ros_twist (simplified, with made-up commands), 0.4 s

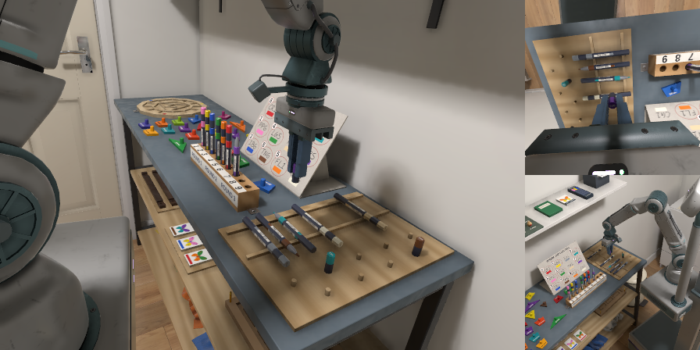R 463 218 143, 1 0 -100, -18 98 0, 13. Base. Camera 202 -280 391, 33 84 -43, 94 -33 7

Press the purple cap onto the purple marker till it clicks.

twist: {linear: {x: -0.068, y: 0.200, z: 0.086}, angular: {x: 0.00, y: 0.00, z: 0.00}}
gripper: {position: 0.000}
cmd_vel: {linear: {x: 0.000, y: 0.000}, angular: {z: 0.000}}
